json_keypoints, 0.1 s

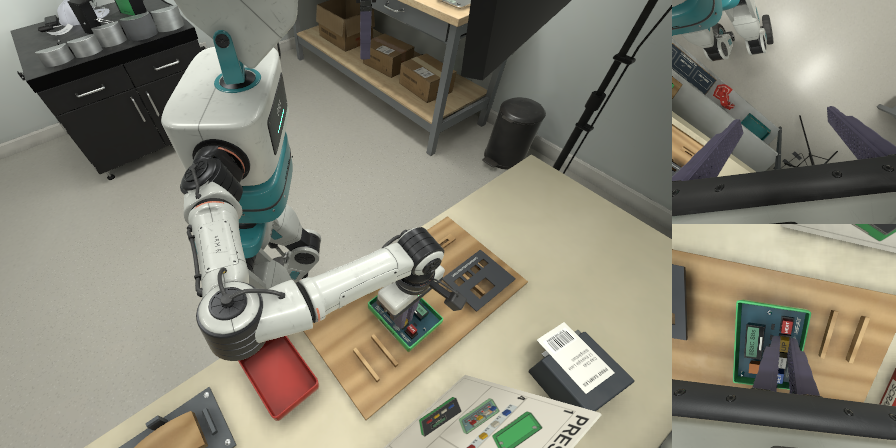R 434 -389 909, 0 -1 -100, -75 -66 1, 13. L 347 271 1195, 0 0 -100, 0 100 0, 128. Base. Camera 342 -722 1662, -7 62 -78, 100 5 -5
{"right": {"points": [434.8, -388.7, 1028.7, 446.6, -378.5, 908.6, 421.9, -400.1, 908.8]}, "left": {"points": [346.8, 271.3, 1315.1, 346.8, 345.3, 1195.1, 346.8, 197.3, 1195.1]}, "base": [0.0, 0.0, 0.000]}

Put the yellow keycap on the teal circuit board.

{"right": {"points": [434.7, -388.7, 1028.6, 450.3, -375.2, 908.5, 418.0, -403.4, 908.8]}}
